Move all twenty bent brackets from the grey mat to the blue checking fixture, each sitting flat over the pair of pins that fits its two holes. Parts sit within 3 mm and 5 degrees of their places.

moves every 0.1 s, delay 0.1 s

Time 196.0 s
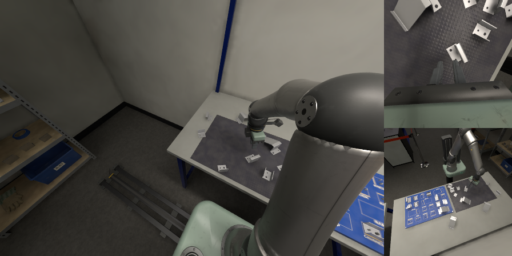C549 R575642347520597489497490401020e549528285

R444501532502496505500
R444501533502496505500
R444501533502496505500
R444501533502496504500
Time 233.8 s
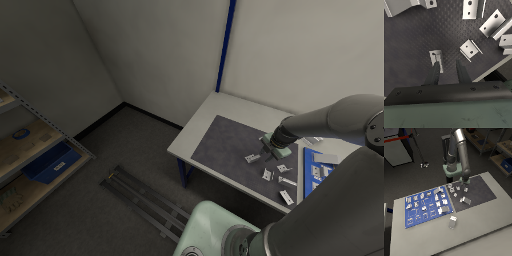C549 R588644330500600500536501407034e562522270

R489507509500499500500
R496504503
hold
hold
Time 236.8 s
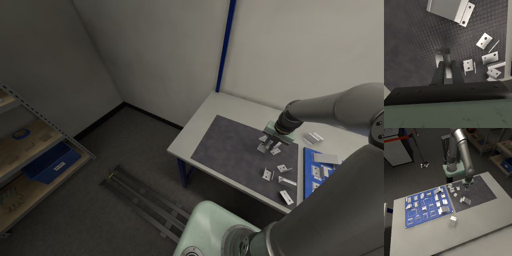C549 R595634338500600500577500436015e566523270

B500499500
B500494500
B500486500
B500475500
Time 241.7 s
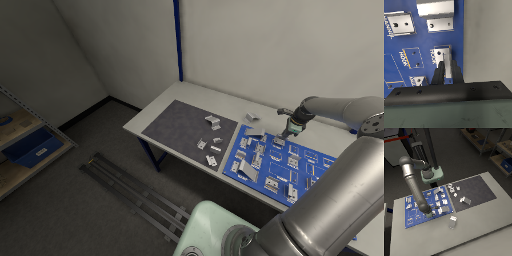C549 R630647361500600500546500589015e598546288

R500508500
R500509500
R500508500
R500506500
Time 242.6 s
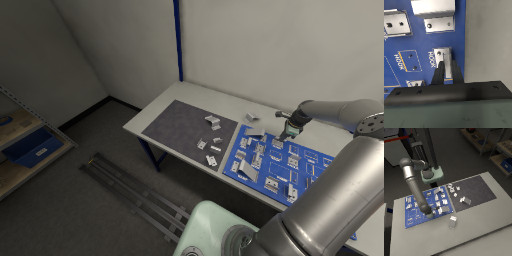C549 R630652361500600500546500589015e599548289

hold
hold
R500498500
R498488501
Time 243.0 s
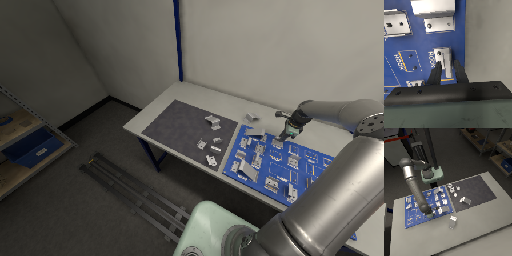C549 R630652361500600500546500589027e599548289

R492478503500501500500
R474478510500505500500
R455483517500508500500
R445490521500510500500
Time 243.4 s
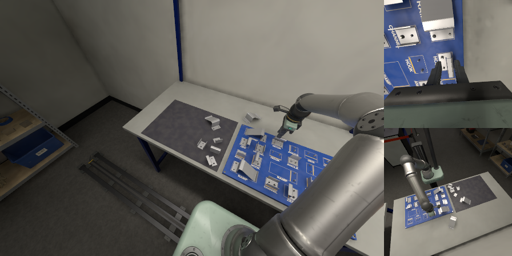C549 R619643365500600500552499585027e592543289

R443495522500511500540
R443498523500512500540
R443499523500513500540
R443501522500514500517
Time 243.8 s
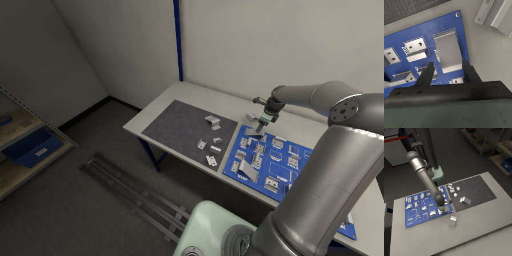C549 R593641375501600500567499574068e580541296

R442502522500514500500
R442501522500514500500
R443501522500513501500
R443502523500512501500
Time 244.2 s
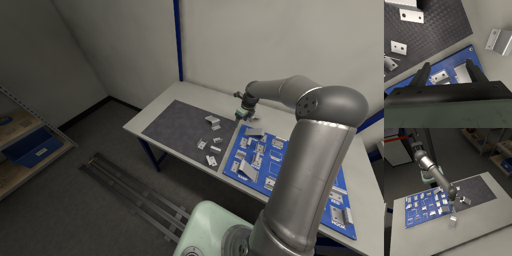C549 R567642385501600500582500558076e568543303

R444503522500512500500
R448503520500510500500
R456504517500507500500
R470507512500504500500
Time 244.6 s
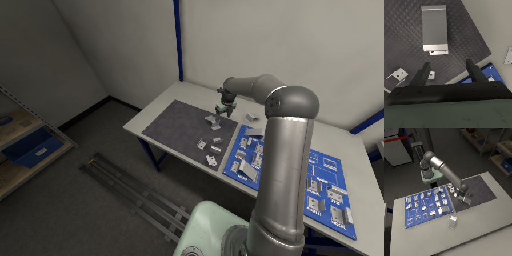C549 R544644393501600500590500544076e556549311

R482509507
R493506503
hold
R500500500
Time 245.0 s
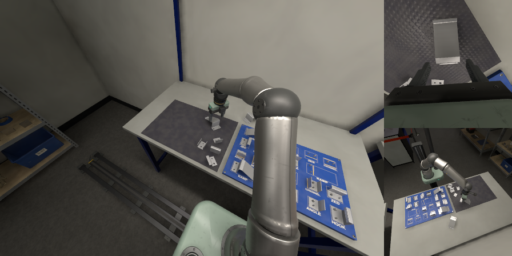C549 R539646395501600500590499543076e553552313

hold
R500500500500501500500
hold
R500507500
R500519500
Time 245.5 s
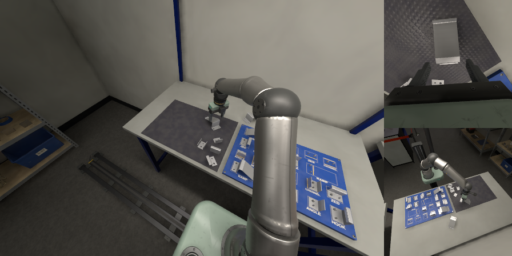C549 R539646395501600500591499543076e553552313

R501524499
R501522499
R500515500501500501500
hold
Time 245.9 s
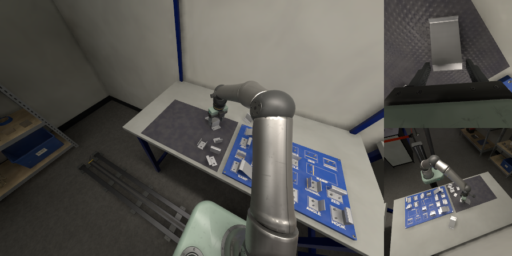C549 R539657395500600500591500542076e554555316

hold
hold
R500500500500500500470
hold
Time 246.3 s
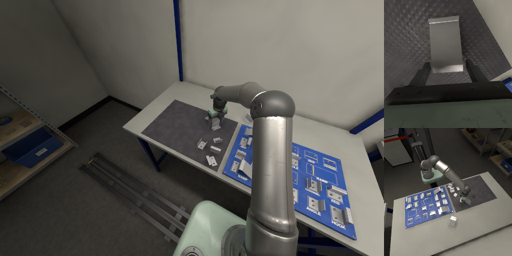C549 R539657395500600500591500542075e554555316

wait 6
R499501500
hold
hold
R501488499500499500500
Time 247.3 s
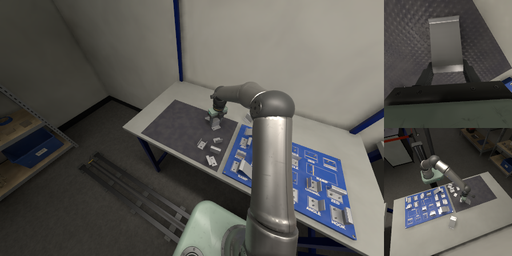C549 R539657395500600500591500542057e554555316

R505475495500498500500
R516467484500496500500
R527466472500494500500
R536472464500493500500
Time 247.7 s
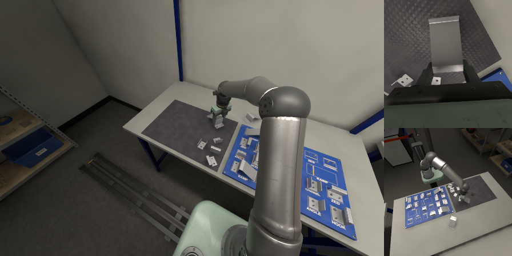C549 R546644388500600501588499548057e558545307

R540481459499492500500
R543488457499491500500
R544492456499490500500
R543495456499490500500
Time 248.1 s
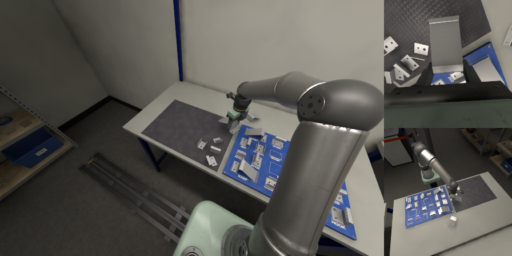C549 R565637369500600500580500560057e566533291

R543498457500490500500
R543499457500490500500
R543499456499489500500
R543500456499489500500
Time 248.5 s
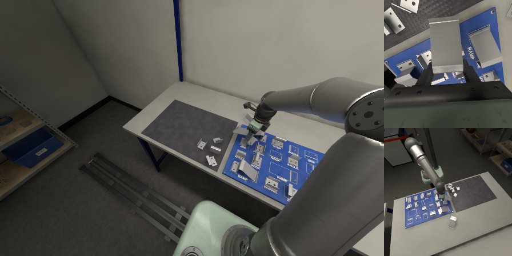C549 R585637350500600500569500572057e571527277

R544501456500490500500
R543502457500490500500
R543502457500490500500
R543504457500491500500
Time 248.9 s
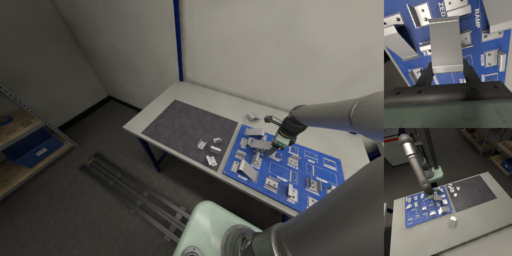C549 R605638331500600501557500582057e574524266

R542507457500492500500
R538511462500494500500
R532514468499495500500
R520517480499496499500
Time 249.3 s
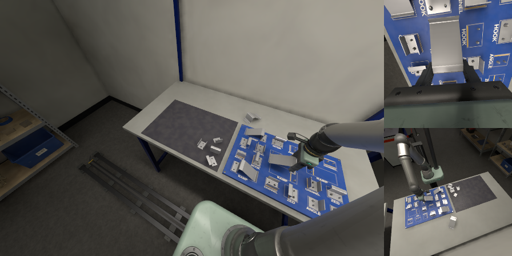C549 R622642314499600500548500588057e580524261

R509517491
R503510497
hold
hold
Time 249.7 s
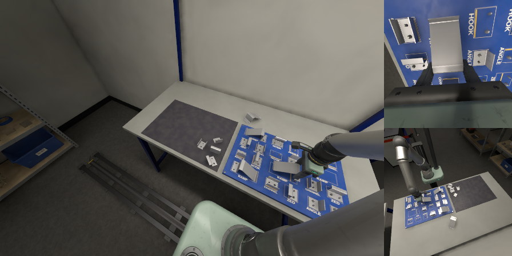C549 R624647312500600500547500588057e583525262

hold
R500505500
R500511500
R501512501
R500509500
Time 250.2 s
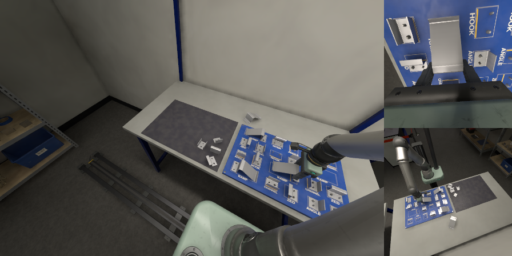C549 R624650312500600500547500588057e585527263

R500507500
R500506500
hold
hold
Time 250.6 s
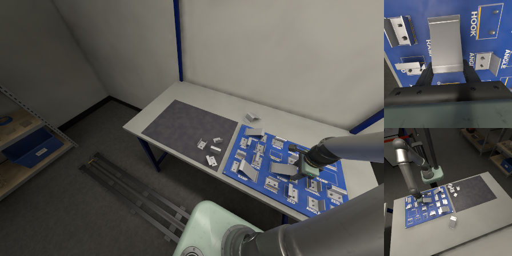C549 R624653312500600500547500588057e586528264

R500500500
hold
R500500500500500500512
hold
hold
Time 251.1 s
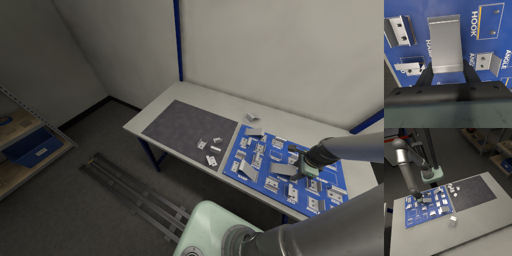C549 R624653312500600500547500588069e586528264

hold
R500498500
R500487500
R497476501
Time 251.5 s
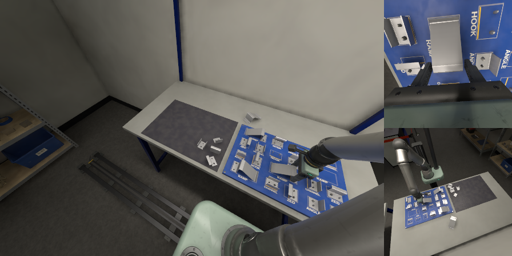C549 R624651312500600500547500588069e585527263

R479473508
R460477516500499501500
R448485520
R444494521500499500465
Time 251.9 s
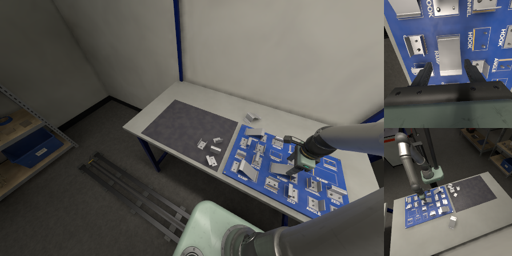C549 R612641316500600500546500589069e576523260

R442499522500498500500
R441500523
R442501523501499500500
R442502523501498500500
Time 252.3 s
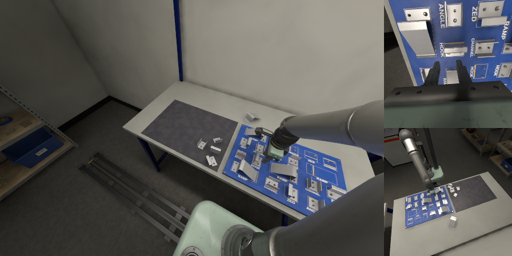C549 R582641327500600501544499590034e565521262

R442502522
R442503523500498501500
R442503523
R443503522500499500500
